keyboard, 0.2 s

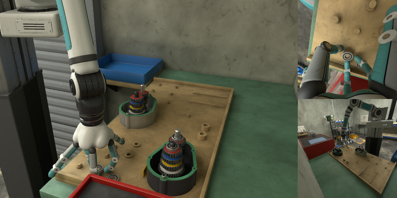R -146 497 599, 0 100 0, 65 0 -76, 41, tips 0 -29 146, 112 -37 129, 17 23 147, -17 23 146, -113 -37 129. Base. Camera 527, 0 43 90, 100 0 0

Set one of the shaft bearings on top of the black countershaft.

> x9 thumb 0 4 0 middle -2 -3 0 ring 2 -2 0
